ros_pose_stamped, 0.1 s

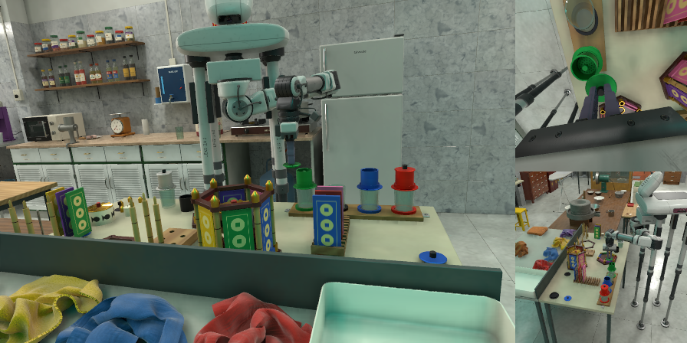R 505 173 186, 0 0 -100, 99 -17 0, 13. Base. Camera 1581 83 416, -97 -2 -24, 0 100 -8
pose: {position: {x: 0.5050, y: 0.1729, z: 0.1856}, orientation: {x: 0.764, y: 0.646, z: 0.002, w: 0.001}}
gripper: {position: 0.0129}
base: {forward: 0.0000, left: 0.0000, turn_left: 0.000}

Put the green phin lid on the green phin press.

pose: {position: {x: 0.4898, y: 0.2062, z: 0.1826}, orientation: {x: 0.764, y: 0.646, z: 0.002, w: -0.002}}
gripper: {position: 0.0089}
base: {forward: -0.0001, left: 0.0000, turn_left: 0.000}
